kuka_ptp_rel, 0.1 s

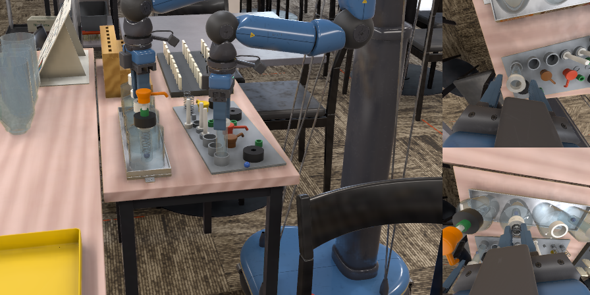R joints -33 41 44 0 -85 15, 563 103 154, 0 0 -100, 31 -95 0, 21. L joints 2 -8 109 0 -100 -22, 382 228 124, 0 0 -100, -34 -94 0, 58. Torso joints 828. Base. Camera 664 1560 697, -19 -88 -43, -98 20 1

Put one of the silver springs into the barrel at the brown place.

R: GRIP(17.8)
